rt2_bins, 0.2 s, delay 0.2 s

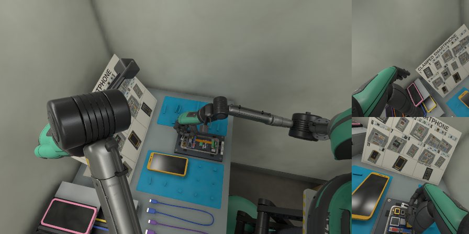R 489 -243 890, 4 25 -97, 99 -11 1, 0, tips 17 37 107, 19 52 108, 7 45 64, -10 42 58, -22 41 52. L 603 40 1254, 0 0 -100, -100 0 0, 96, tips 15 12 123, 21 -106 124, 4 -106 125, -13 -107 122, -28 -104 102. Base. Camera 377 127 1617, 20 -51 -84, -94 -35 -1

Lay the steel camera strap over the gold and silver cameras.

0 126 131 126 129 127 134 255 128 128 128 127 128 129 128 128 128 128 128 128 128 128 128 128 128 128 128 128 128 0 128 128 128 128 128 128 128 128 128 128 128 128 128 128 128 128 128 128
